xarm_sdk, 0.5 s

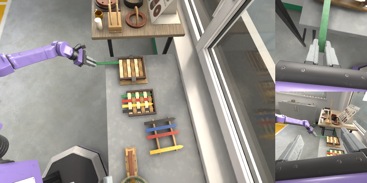R 371 -3 436, 30 95 -7, 92 -27 30, 94. L 516 589 38, 62 -25 -74, -36 -93 1, 17. Camera 491 31 851, 22 30 -93, 89 -45 7
right.set_servo_cartesian([370.8, -2.9, 436.1, 103.2, -72.2, 149.9])
right.set_gripper_position(850)
left.set_servo_cartesian([515.8, 588.6, 38.0, 179.2, -42.0, -20.4])
left.set_gripper_position(152)

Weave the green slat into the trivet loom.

right.set_servo_cartesian([370.8, -3.2, 436.0, 103.2, -72.2, 150.0])
left.set_servo_cartesian([580.0, 563.6, 38.0, 179.4, -42.1, -20.5])
left.set_gripper_position(0)
